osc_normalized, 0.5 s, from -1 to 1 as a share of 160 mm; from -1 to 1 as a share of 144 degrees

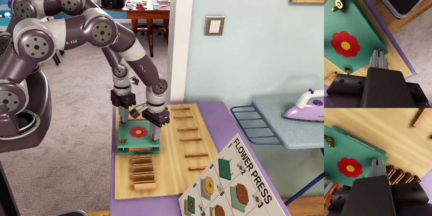R 501 -139 82, 1 0 -100, 42 -91 0, 2. L 414 7 82, 0 -1 -100, -50 86 -1, 2. Base. Camera 225 -924 739, 30 79 -54, 94 -33 4

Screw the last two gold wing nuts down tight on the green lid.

[-0.016, -0.008, 0.000, -0.006, 0.000, 0.329, 0.18, -0.013, -0.007, -0.004, 0.000, 0.001, 0.330, 0.18, 0.000, 0.000, 0.000]
